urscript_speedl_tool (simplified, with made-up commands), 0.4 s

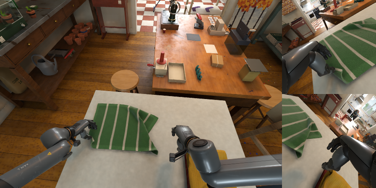R 169 613 203, 2 100 0, -5 1 100, 52, tips 17 12 124, 27 81 124, 6 81 125, -16 81 121. L -277 714 286, 24 97 0, -19 4 -98, 38, tips 16 -19 123, 26 -74 125, 6 -74 124, -15 -74 121. Base. Head 0 52. Camera 1494, 0 79 62, 100 0 0

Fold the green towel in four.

right: speedl(in_tool([0.008, 0.023, 0.000, 0.00, 0.00, 0.06]), a=5)
right: rq_move(145)
right: set_thumb([0.000, 0.016, 0.002])
right: set_index([-0.001, -0.011, 0.001])
right: set_middle([0.000, -0.013, 0.002])
right: set_ring([-0.001, -0.013, 0.000])
left: speedl(in_tool([0.008, -0.002, -0.031, 0.00, -0.02, 0.00]), a=5)
left: rq_move(154)
left: set_thumb([0.000, 0.000, 0.000])
left: set_index([0.000, 0.000, 0.000])
left: set_middle([0.000, 0.000, 0.000])
left: set_ring([0.000, 0.000, 0.000])
set_base([0.000, 0.000, 0.000])
set_head([0.00, 0.00])
